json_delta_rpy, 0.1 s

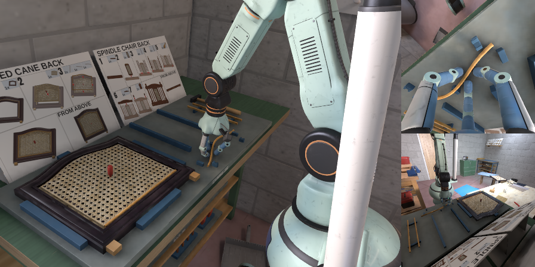R 316 -129 41, 4 -11 -99, 92 40 -1, 23, tips 0 -20 147, 17 10 147, -17 10 146. Base. Camera -36 680 586, 38 -79 -48, -87 -48 10

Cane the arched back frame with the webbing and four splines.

{"arm": {"grip": 0.09, "thumb": {"thumb_x": 0.0, "thumb_y": 1.0, "thumb_z": 0.0}}}
